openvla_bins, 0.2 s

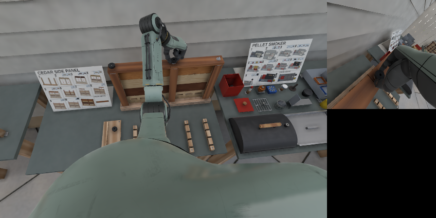R 56 -265 837, 0 50 87, 91 -36 20, 16, tips 20 32 148, 21 80 150, 8 54 76, -13 52 68. Base. Head -24 60. Camera 1688, 0 -50 -87

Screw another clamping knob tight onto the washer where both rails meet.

128 128 128 127 127 126 28 127 121 130 127 136 130 128 128 128 128 128 128 128 128 128 128 128
